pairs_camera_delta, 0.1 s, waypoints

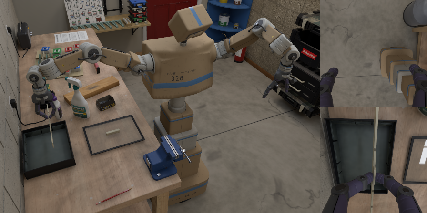R -559 49 1316, 0 82 57, 92 -23 32, 0, tips 0 -7 145, 0 7 146. L 617 -72 1405, -2 77 63, -93 22 -30, 126, tips 0 75 146, 0 -74 147. Base. Camera 1965, 2 -78 -63

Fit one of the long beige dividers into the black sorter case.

R: position x=-3 y=+70 z=+29 rotation rx=-0.6 ry=-0.4 rz=+0.1 thumb thumb_x=+0 thumb_y=+21 thumb_z=-12 index index_x=+0 index_y=-34 index_z=-22 | L: position x=+1 y=+0 z=+0 rotation rx=-0.1 ry=+0.0 rz=+0.0 | base forward=+0 left=+0 turn_left=+0.0
